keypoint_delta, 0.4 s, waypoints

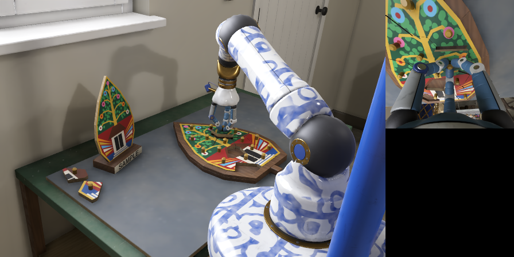R 140 583 1175, 1 100 -1, 98 -1 18, 7, tips 0 -11 146, 10 6 146, -10 6 147. Base. Camera 653, 3 45 89, 100 -6 0

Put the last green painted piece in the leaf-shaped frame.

R499509501507499501493499499t500508496i489494494m511494494 B500500500
